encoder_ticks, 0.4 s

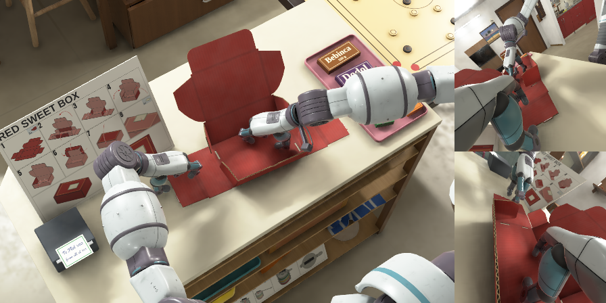R joints 86 34 -86 100 44 -51 30, 722 21 9, 8 -5 -100, 72 70 2, 35, tips 23 20 139, 23 97 141, 8 54 93. L joints 68 42 -43 69 103 -85 -84, 742 294 23, -2 -17 -99, 10 98 -17, 34, tips 23 -20 139, 23 -96 141, 9 -54 93. Torso joints 486. Base. Camera -32 662 1627, 42 -29 -86, -55 -84 1
3028,2437,1075,3186,2551,1467,2386,35,23,20,139,23,97,141,8,54,93,2826,2527,1562,2831,3216,1078,1088,34,23,-20,139,23,-96,141,9,-54,93,486,0,0,2048

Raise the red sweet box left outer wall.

3020,2433,1068,3173,2550,1471,2381,19,25,22,139,24,89,141,8,54,93,2831,2518,1559,2816,3213,1074,1077,34,23,-20,139,23,-96,141,9,-54,93,484,0,0,2048
